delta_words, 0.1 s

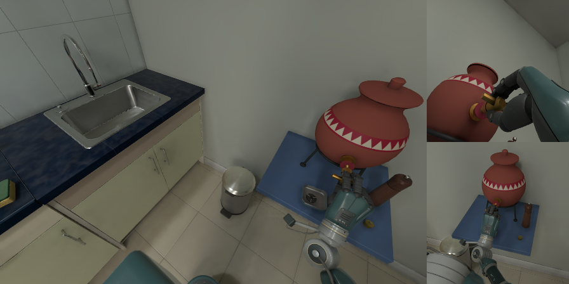R 387 421 266, 56 1 83, 6 -100 -2, 14, tips 16 28 124, 24 57 126, 6 58 125, -11 43 55, -22 42 51. Base. Camera 598, 0 71 70, 100 0 0

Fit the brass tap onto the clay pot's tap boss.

R right 3 away 5 tipaway 1 tipleft 2 close 13t503518495i498491497m500494497r500500500l500500500 B500500500
